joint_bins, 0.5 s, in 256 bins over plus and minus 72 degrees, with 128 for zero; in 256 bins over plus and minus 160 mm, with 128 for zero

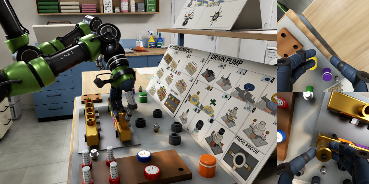R joints -21 8 102 -42 -104 -104, 509 -132 109, 0 0 -100, -39 92 0, 24, tips 0 -21 144, 12 20 146, -12 20 147. L joints 25 10 109 -12 -80 -163, 514 450 160, 0 0 -100, 72 70 -1, 28, tips 0 23 145, 12 -22 146, -12 -22 146. Torso joints 736. Base. Camera 404 -755 377, 23 93 -30, 97 -25 -2

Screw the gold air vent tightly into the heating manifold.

138 115 143 175 176 38 49 128 125 129 128 126 129 128 125 128 128 128 128 128 128 128 56 128 128 128 128 128 128 128 128 128 128 128 128 128
